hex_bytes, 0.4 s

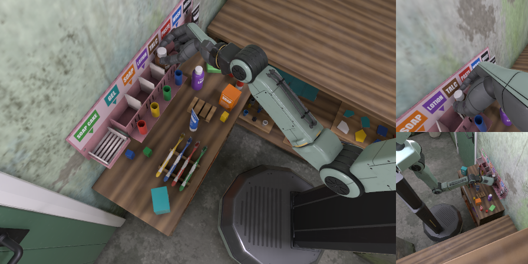R -48 637 494, -82 56 -3, -3 2 100, 21, tips 20 28 149, 20 84 150, 8 51 82, -13 49 74. Camera 1654, 7 93 37, 100 -7 0

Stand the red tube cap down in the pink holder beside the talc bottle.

7558B864483E76F7FFC938097CF8007FA81F8078017F782D7FD802826
